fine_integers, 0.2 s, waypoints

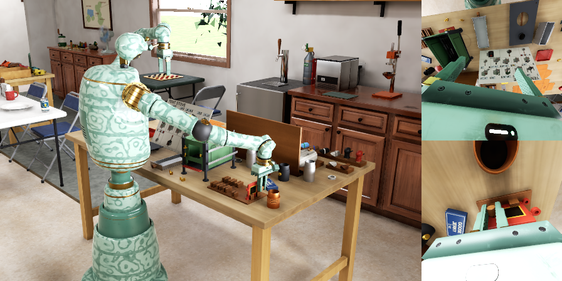R 530 -500 52, -2 5 -100, -94 -34 0, 17. L 309 170 499, 0 0 -100, 0 100 0, 110. Base. Camera -436 -2069 872, 39 87 -31, 91 -41 0
53010,-50037,5159,-25456,17855,636,1663,30919,16983,49902,-4,-31407,-4,11000,0,0,0

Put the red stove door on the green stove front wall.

53048,-50046,5553,-25459,18024,523,6,30900,16992,49905,-7,-31413,-1,11000,18,5,-5
